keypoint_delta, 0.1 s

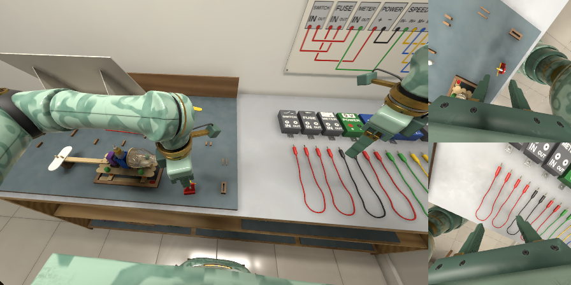R 363 323 249, 1 100 0, 79 0 61, 69. L -77 392 202, 0 100 1, 23 1 -97, 42. Base. Camera 513, 0 78 62, 100 0 0

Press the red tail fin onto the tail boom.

R500500500 L513506501496501498508501500 B500500500
